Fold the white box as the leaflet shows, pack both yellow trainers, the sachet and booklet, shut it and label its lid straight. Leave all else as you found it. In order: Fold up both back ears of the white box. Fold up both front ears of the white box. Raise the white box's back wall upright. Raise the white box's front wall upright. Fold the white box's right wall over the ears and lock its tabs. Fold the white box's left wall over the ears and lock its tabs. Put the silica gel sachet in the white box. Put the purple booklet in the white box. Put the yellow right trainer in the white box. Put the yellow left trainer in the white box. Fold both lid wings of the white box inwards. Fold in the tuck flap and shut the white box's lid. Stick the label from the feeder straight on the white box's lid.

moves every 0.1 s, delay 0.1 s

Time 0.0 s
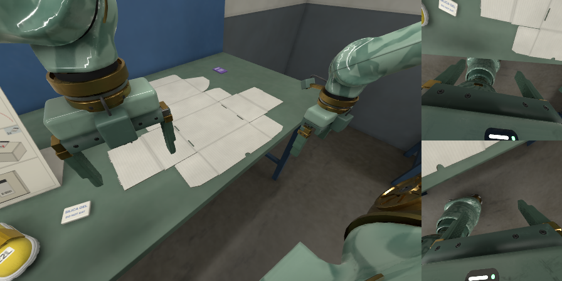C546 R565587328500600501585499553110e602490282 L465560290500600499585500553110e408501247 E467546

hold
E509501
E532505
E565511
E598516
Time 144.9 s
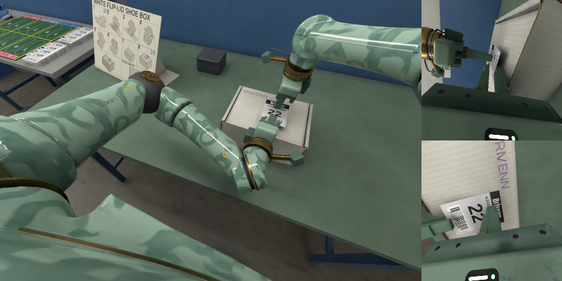C555 R552598349498599512540489591000e575527275 L542595331547520586492598482013e460564325 E525555

L483499494
L473498497
L466495504e470495506
R500501499 L462492513e464484509
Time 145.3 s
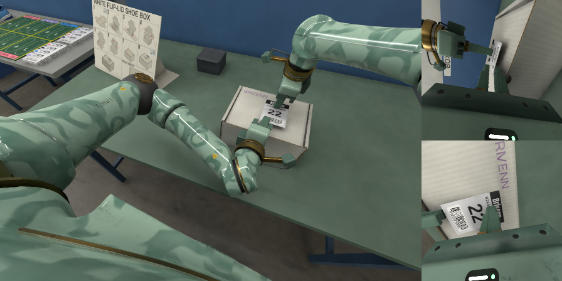C555 R552598349498599513540489591000e575527276 L537594329547520586492598481013e454566326 E525555

R499491496 L460487521e458475510
R495488488 L460483526e454468508
R491492476 L461480529e453463504
R491504475 L463479530500499501500e454463499
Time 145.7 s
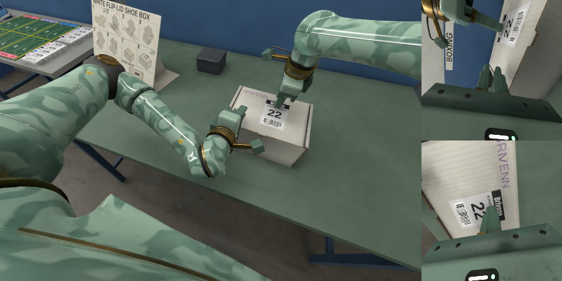C555 R551596347498599512540489591000e577524274 L520590336547520586492598481013e435555329 E525555

R496514487 L464479531e453464494
R499514497 L464480532e452466488
R499507500 L464480532e451473482
R499500499 L473484524e460487483
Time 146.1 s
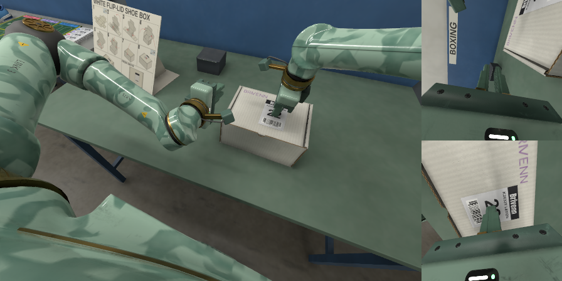C555 R548598341498599513540489591000e580522272 L502580352547521586492598481013e414539328 E525555

R498491497 L487493512500500500500e480496491
R495488488
R491493475
R490504475e506487493
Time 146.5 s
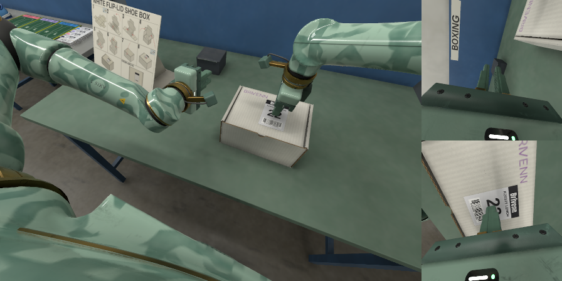C555 R548596339498599512540489591000e582519270 L495576358547521586492598481013e404535323 E525555

R494513487e501499499
R498514497 L500500501
R500508500
hold
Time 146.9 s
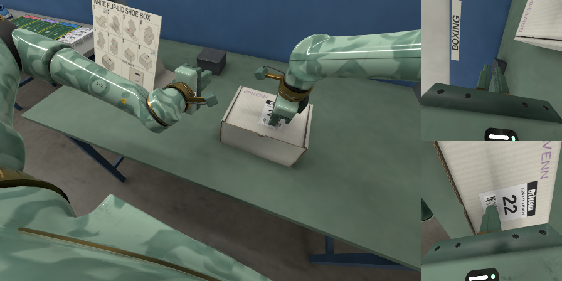C555 R545599332498599513540489591000e583517270 L495576358547521586492598481013e404536323 E525555

L500500500
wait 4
L500500501
L500500502
hold
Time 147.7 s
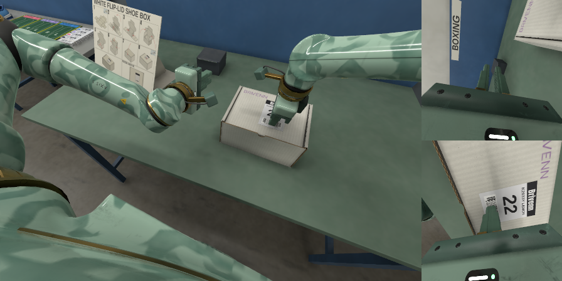C555 R545599332498599513540489591000e583518270 L495576358547521586492598481013e404536323 E525555

hold
L501500500
hold
R501495500 L500501500500500500526
R501478500
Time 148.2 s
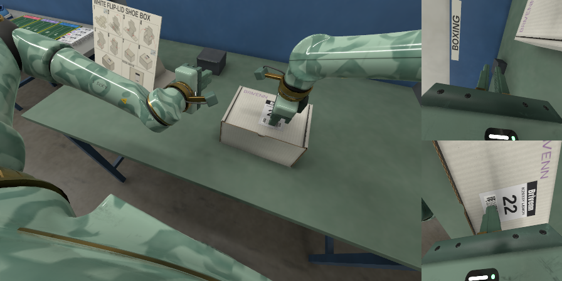C555 R545598332498599512540489591000e583518270 L495576358547520586492598481015e404536323 E525555

R506465498500500500510 L500499500
R514466494500500500507
R524474490500500500503
R533482488e523488480
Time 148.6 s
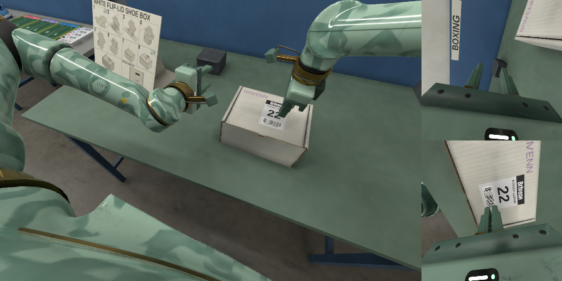C555 R549586330498599513540489591004e586511266 L495576358547520586492598481039e404536323 E525555

R539486486500500500516e527492477
R540487485e526493476
R540487485500500500509
R539487485
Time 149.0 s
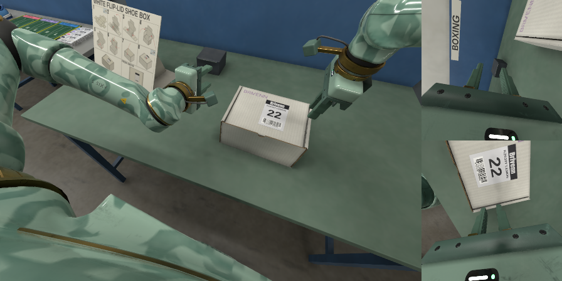C555 R566579324498599513540489591031e597507256 L495576358547520586492598481039e404536323 E525555

R539488485499500500508
R539488485
R530490489
R514495495
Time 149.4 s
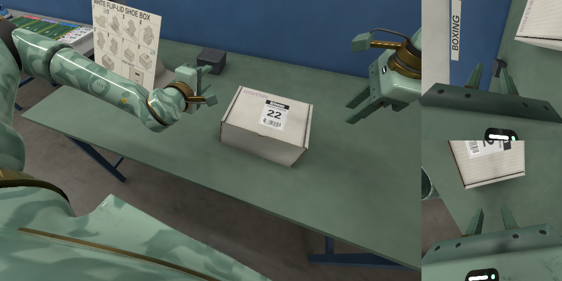C555 R582574318497599513540490591039e607507245 L495576358547521586492598481039e404536323 E525555

hold
R499500500
hold
hold
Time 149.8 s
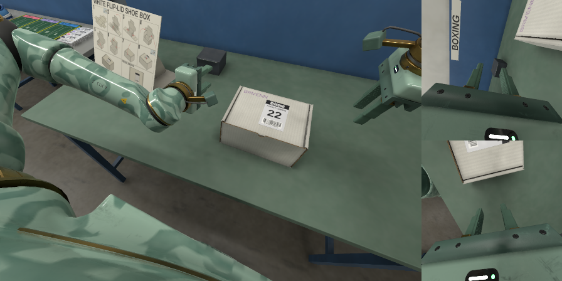C555 R584573317498599512540490591039e609507243 L495576358547521586492598481039e404536323 E525555

hold
L500499498
hold
hold
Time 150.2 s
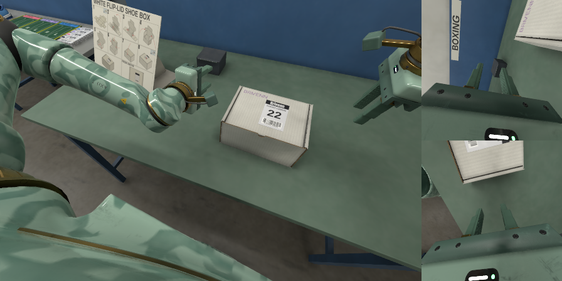C555 R584574317498599512540490591039e609507243 L495576358547521586492598481039e404536323 E525555

hold
hold
hold
hold
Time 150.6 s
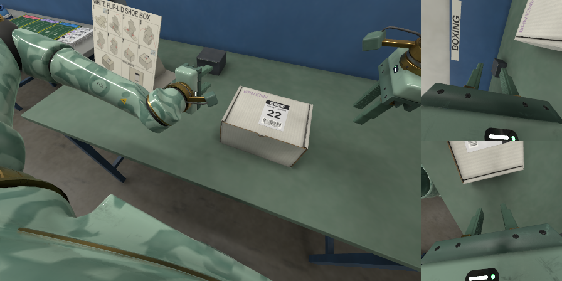C555 R584574317498599512540490591039e609507243 L495576358547521586492598481039e404536323 E525555

hold
hold
hold
hold
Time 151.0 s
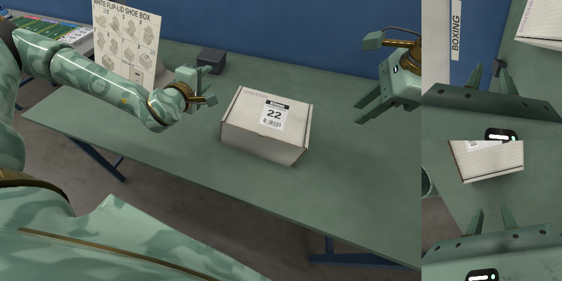C555 R584574317498599512540490591039e609507243 L495576358547521586492598481039e404536323 E525555

done
